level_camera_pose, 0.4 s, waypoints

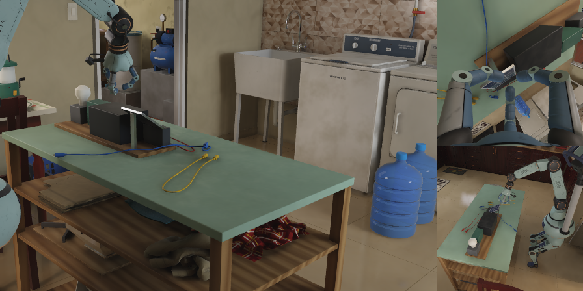R -327 337 1776, -9 92 38, 21 -36 91, 24, tips 0 -20 133, 17 10 132, -18 10 132. Base. Camera 565, 1 28 96, 100 -3 0
R418584694491592538521464591024t500500500i500500500m500500500 B500500500

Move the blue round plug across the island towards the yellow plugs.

R393597688470593519479474594024
